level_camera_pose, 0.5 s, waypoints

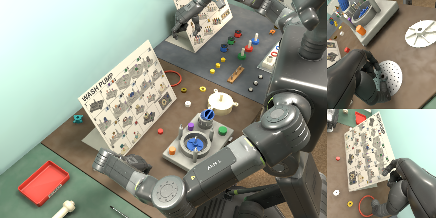R 92 786 1144, -1 100 -1, -94 -1 -34, 41, tips 15 8 117, 15 85 119, 6 44 74, -10 40 66, -21 39 59. L -85 1100 690, 0 100 0, -77 0 -64, 17, tips 17 -25 106, 17 -70 107, 6 -43 74, -10 -40 65, -21 -39 59. Base. Camera 1927, 0 72 69, 100 -1 0
R523697536499600499406499466041t500500500i500500500m500500500r500500500l500500500 L479775422500600500423500436017t500500500i500500500m500500500r500500500l500500500 B500500500

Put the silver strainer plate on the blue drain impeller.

Rt499500500r500499500l500500499 L479776422500600499423500436012t500496499i500506499m500500499r500500499l500500499
